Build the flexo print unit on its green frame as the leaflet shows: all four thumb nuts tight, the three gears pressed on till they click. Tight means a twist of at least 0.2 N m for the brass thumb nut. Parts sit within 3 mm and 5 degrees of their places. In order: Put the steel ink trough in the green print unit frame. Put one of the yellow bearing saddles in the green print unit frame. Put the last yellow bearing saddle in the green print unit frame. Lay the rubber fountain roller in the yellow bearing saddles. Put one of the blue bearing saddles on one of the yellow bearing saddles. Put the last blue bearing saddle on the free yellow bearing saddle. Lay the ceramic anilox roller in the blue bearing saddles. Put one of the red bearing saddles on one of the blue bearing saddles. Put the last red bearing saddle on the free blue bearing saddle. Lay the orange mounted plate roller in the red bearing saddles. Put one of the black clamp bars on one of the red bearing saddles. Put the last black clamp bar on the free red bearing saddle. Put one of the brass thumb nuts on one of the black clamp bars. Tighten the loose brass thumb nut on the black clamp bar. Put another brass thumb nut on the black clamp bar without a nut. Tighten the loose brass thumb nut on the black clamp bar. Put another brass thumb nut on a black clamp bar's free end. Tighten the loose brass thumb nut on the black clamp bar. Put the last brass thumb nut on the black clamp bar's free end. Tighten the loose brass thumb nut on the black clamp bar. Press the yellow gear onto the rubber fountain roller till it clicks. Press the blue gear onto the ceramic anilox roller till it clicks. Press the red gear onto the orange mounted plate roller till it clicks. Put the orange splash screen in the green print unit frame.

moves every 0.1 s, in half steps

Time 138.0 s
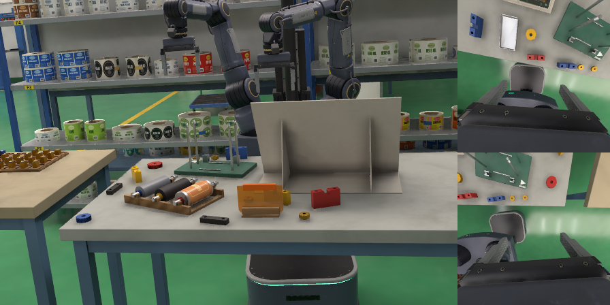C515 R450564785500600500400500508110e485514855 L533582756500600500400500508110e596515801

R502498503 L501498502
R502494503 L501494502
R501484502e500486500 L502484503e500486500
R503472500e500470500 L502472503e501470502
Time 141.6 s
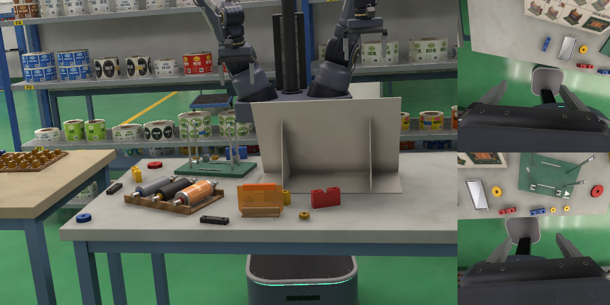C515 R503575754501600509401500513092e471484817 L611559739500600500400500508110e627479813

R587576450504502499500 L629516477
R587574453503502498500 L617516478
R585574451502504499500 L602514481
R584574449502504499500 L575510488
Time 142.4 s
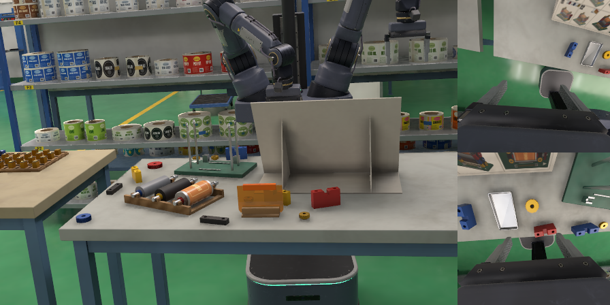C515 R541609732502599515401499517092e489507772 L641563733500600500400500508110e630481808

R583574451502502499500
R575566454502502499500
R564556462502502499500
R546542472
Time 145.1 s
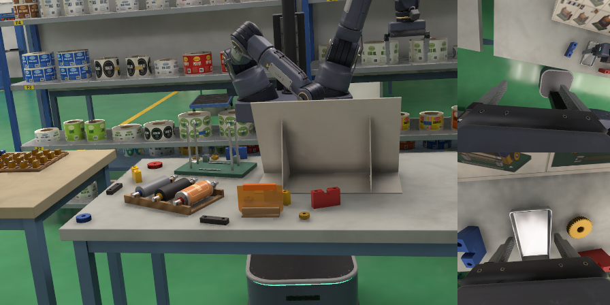C515 R560638723503598518402500519084e511534756 L640562734500600500400500508110e630481808

R498498501500500500460
R498498501498500501460
R500498503500500500490
R500498503499500498490
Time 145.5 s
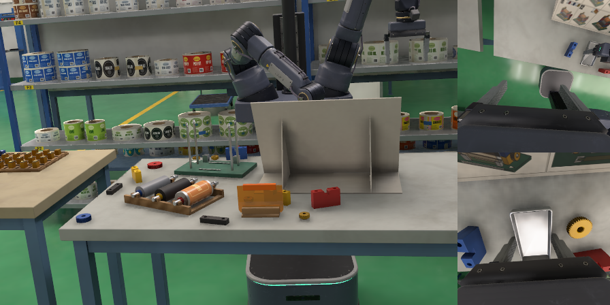C515 R560638723503598518402500519072e511534756 L640563734500600500400500508110e630481808

R498498501499500498490e493506497
hold
hold
hold
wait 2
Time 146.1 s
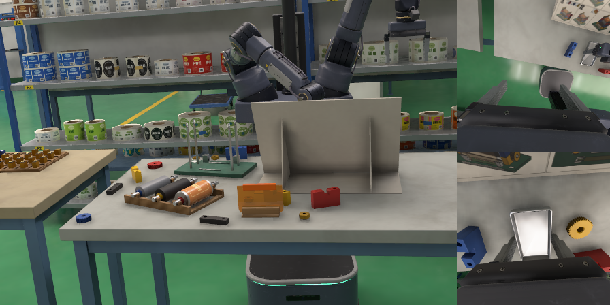C515 R560638723503598518402500519072e510535756 L640562733500600500400500508110e630481808

R494468502
R487434502498496501500
R475402503500488500500
R462386502500482500500
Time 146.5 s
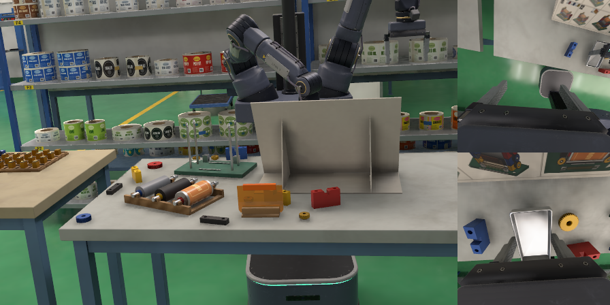C515 R557626723503598517401500515072e507527759 L640563733500600500400500508110e630481808

R448376500500478500500e451436531
R442378502501474502500
R427388501503466500500
R410402501502458499500
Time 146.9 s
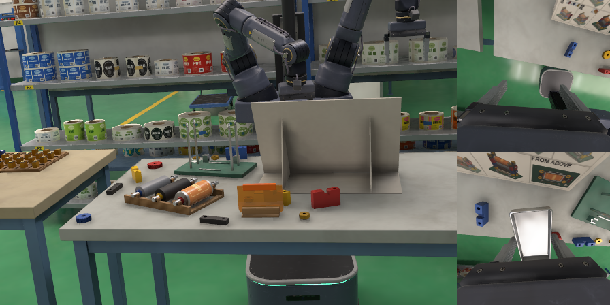C515 R545600723499598517400500494072e496513766 L640562734500600500400500508110e630481808

R388428499500450500500
R374452499500442500500
R365474501501438502500e425488532
R360488500501436502500
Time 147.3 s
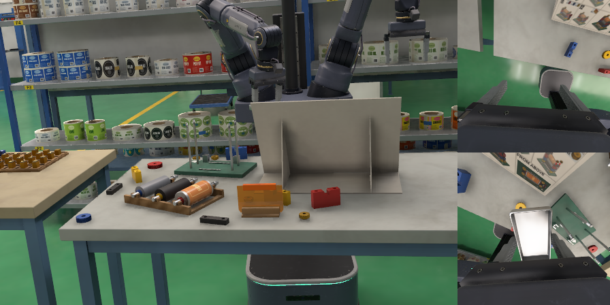C515 R519589722492599515411500454072e481507775 L640562734500600500400500508110e630481808

R362498500500436500500
R366498498500436500500
R376498498500440500500
R388498499498448501500
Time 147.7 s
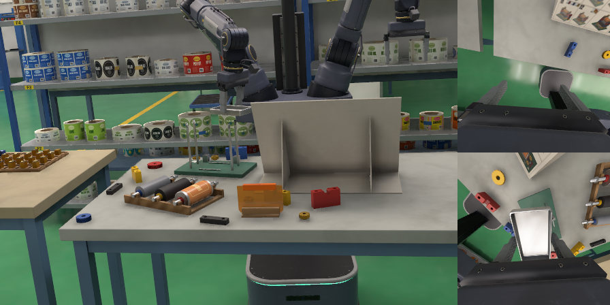C515 R490589722487599510442501419072e467505783 L640562734500600500400500508110e630481808

R414502500498460501500
R440510502501470502500
R471536501501484502500e481522494
R491568501
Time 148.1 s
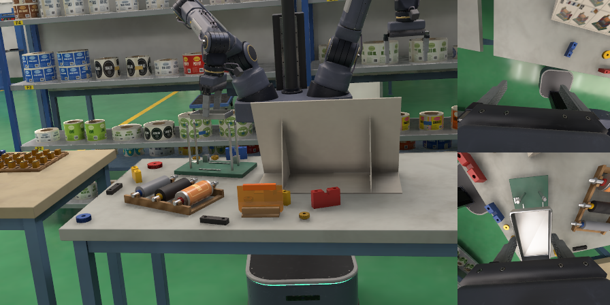C515 R476593722484598507461500408072e461507786 L640562734500600500400500508110e630481808

R498602501
R501620502
R502618503
R501604502
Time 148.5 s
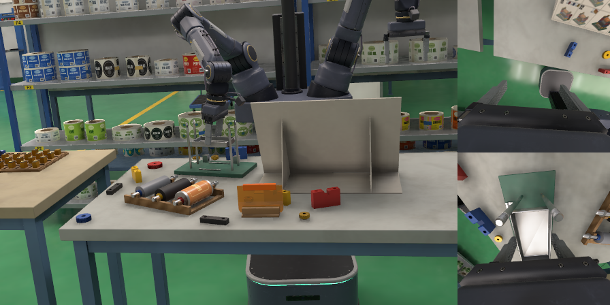C515 R476617721484598508461501408072e460518778 L640562733500600500400500508110e630481808

R500576503
R500552503e494536482
R501524502
hold
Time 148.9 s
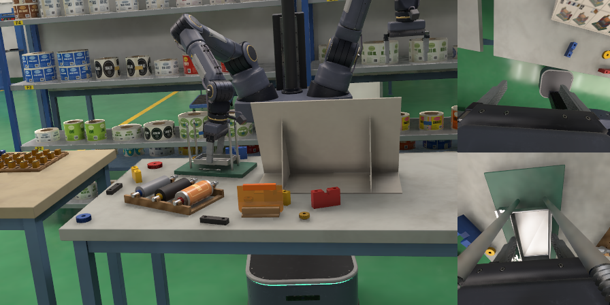C515 R476630722484598507461500408072e459525774 L640562734500600500400500508110e630481808

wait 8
R501498502
hold
hold
hold
hold
hold
hold
R500500503
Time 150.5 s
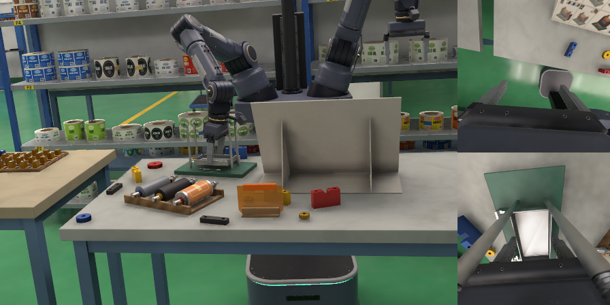C515 R476630721484598507461500408072e459525774 L640562734500600500400500508110e630481808

R496502501
R493506500
R496508501
R500508503
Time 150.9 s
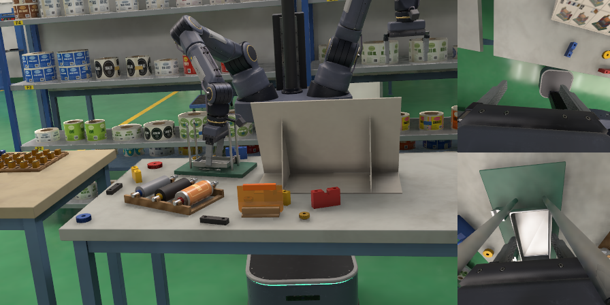C515 R475632721484598507461500408072e459526774 L640562734500600500400500508110e630481808

R500508503
R501508502
R501508502
R501504502
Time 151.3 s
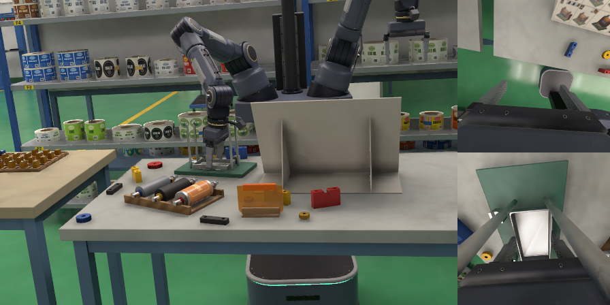C515 R475634721484598507461500408072e459527773 L640562734500600500400500508110e630481808

hold
hold
R500500503500498500514
R500500503500498500512
R500500503500500500500
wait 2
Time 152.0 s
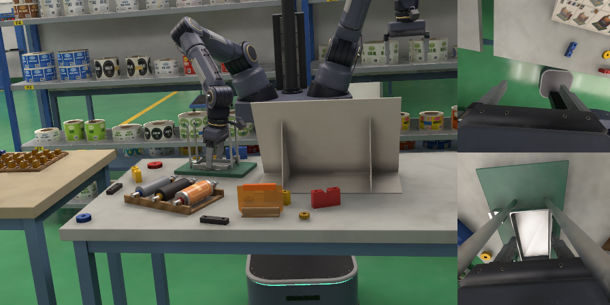C515 R475634721484598507462500408072e459527773 L640562734500600500400500508110e630481808

hold
hold
hold
hold
hold
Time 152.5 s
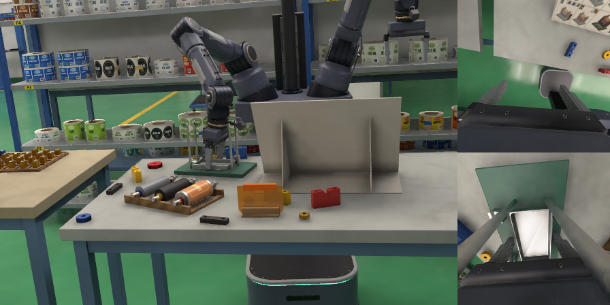C515 R475634721484598507462500408084e459527773 L640562734500600500400500508110e630481808

R501466502500504500512
R500432503500510500500
R499412506501530502500
R497412512503552505500
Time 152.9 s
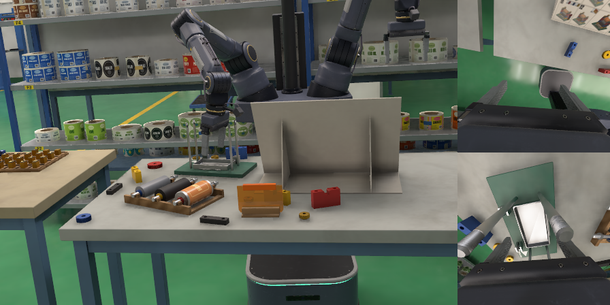C515 R475620722484598510448500415096e460520776 L640562734500600500400500508110e630481808

R495410513505564506500
R495408513506566505500e511464519
R495408513505566504500e508470519
R498410514505564504500e510472517
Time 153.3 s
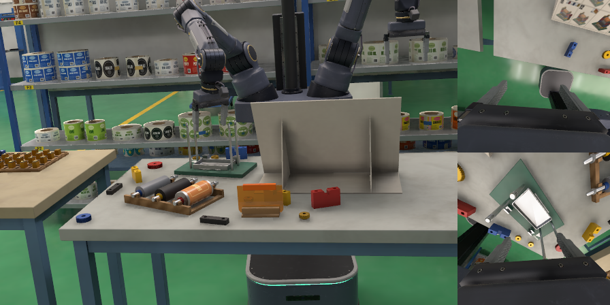C515 R474600725488597521413500450096e462511781 L640562734500600500400500508110e630481808

R498418514507558503500
R498428511507550503500
R499446508506538501500
R500464507503526500500
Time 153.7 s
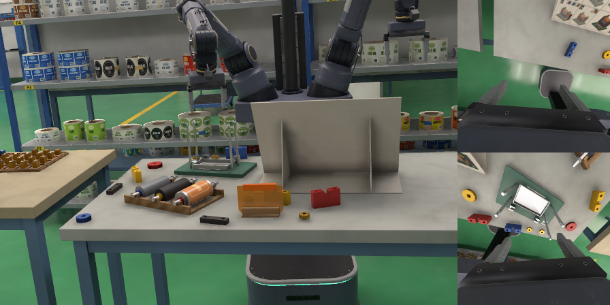C515 R474587727495596527402500482096e464507784 L640562734500600500400500508110e630481808

R499482506501514502500
R500492503
hold
hold
B503499502
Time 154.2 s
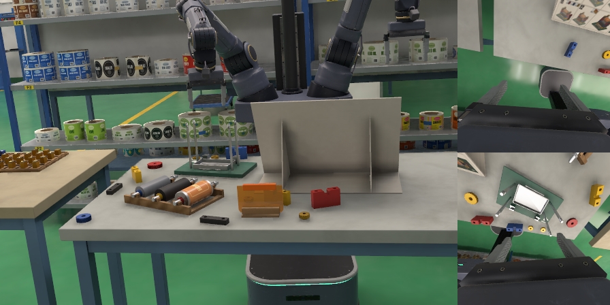C515 R474585727496596528401500486096e465506785 L640562733500600500400500508110e630481808

B511497506
B523495512
R498502497 B535493519
R499502496502500499500 B545491524
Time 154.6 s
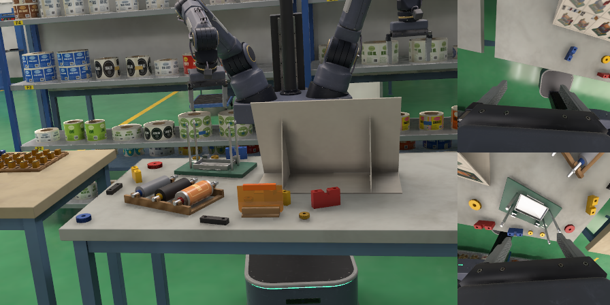C515 R476585716495596528402500482096e464506772 L641562728500600500400500505110e628481802

B553489528
B559488531
B562487534
B561488534
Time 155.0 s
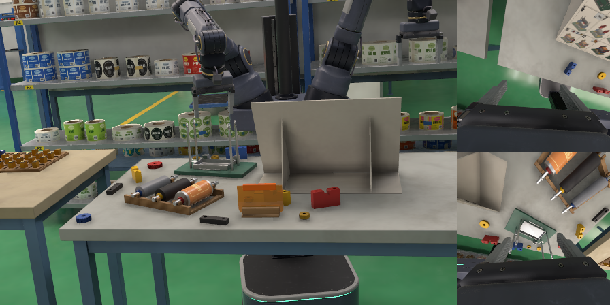C515 R481585684493596528404500474096e465506740 L645562712500600500400500496110e625481784

B559488532
B553489528
B546490525
B535493519
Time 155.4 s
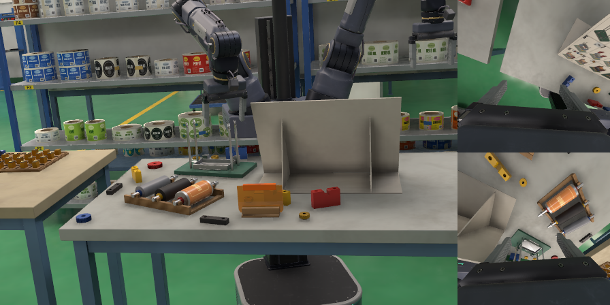C515 R489586655490596527406500465096e468506710 L650563697500600500401500487110e624481769

B525495514
B513497507
hold
R498498504
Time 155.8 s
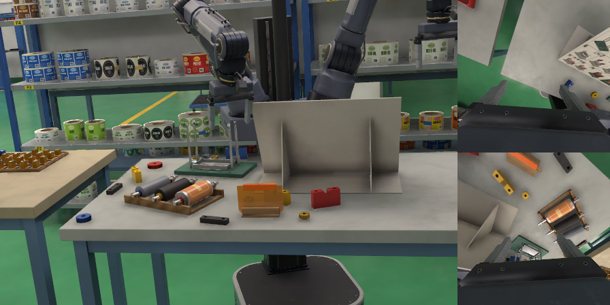C515 R492585647489596527407500463096e469506702 L652562693500600500401500484110e624481764

hold
hold
hold
hold
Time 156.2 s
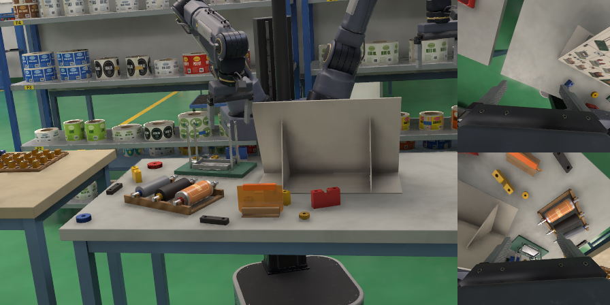C515 R492585647490596527407500463096e469506701 L652563693500600500401500484110e624481763

hold
R512516496501514502500
R525538487503528500500
R541558478504542499500
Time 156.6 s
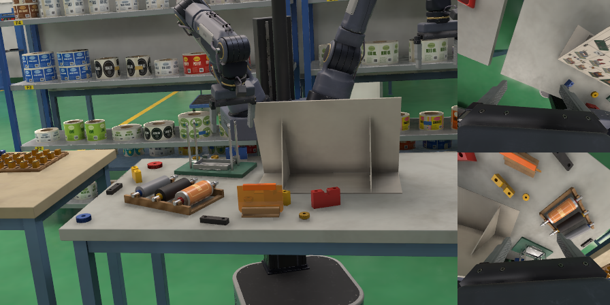C515 R495589646492595529404500473096e471509698 L652562693500600500401500484110e624481763

R549568475506554501500
R555576473506560501500
R555578470506560501500
R557578469504560499500
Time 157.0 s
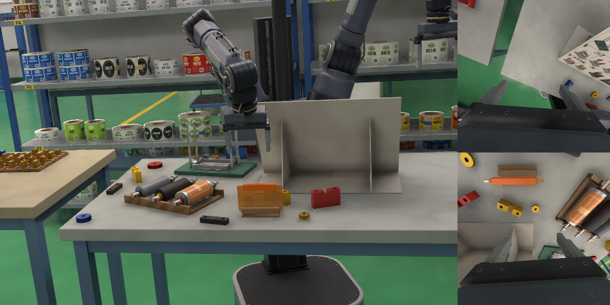C515 R506605640505594534401500515096e477522688 L652562693500600500401500484110e624481764

R552574470503558498500
R547566473503552498500
R540556476503544498500
R532542482502532496500
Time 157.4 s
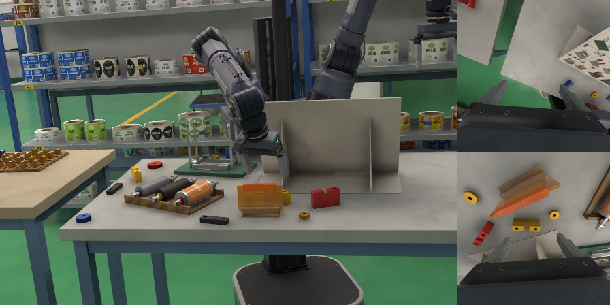C515 R517620633519592533414499551096e482534682 L652562693500600500401500484110e624481764

R521528488500522497500
R509512496500512500500
hold
hold
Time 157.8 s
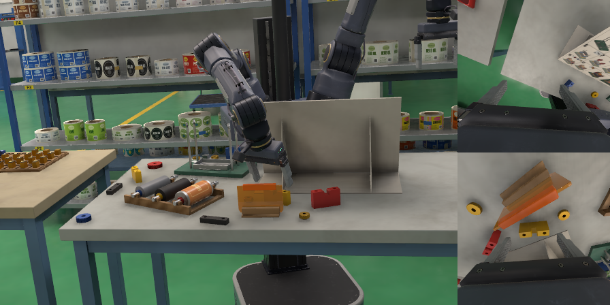C515 R520624631523592531420499560096e483537681 L652562693500600500401500484110e624481764

R498498501
hold
hold
R504520509499500498492
R508542519
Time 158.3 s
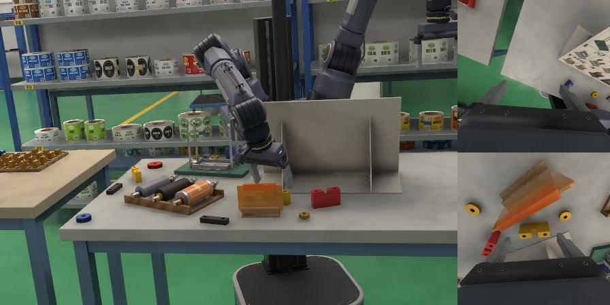C515 R520627632524592531420500560095e483538681 L652562693500600500401500484110e624481764

R510546520e494524495
R508534514
R504518509
R501504504
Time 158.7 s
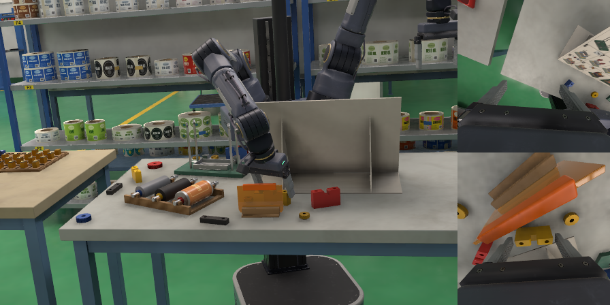C515 R522634635524592531420500560088e482541680 L652562693500600500401500484110e624481764

hold
R498498501500500500460
R498498501500500500460
R501500502500500500460
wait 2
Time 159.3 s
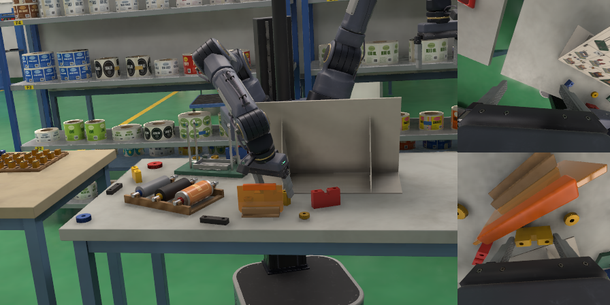C515 R522634635524592531420500560076e482541680 L652562693500600500401500484110e624481764

R498498501500500500460
R498498501500500500490
R500498503499500498490
R500498503499500498490
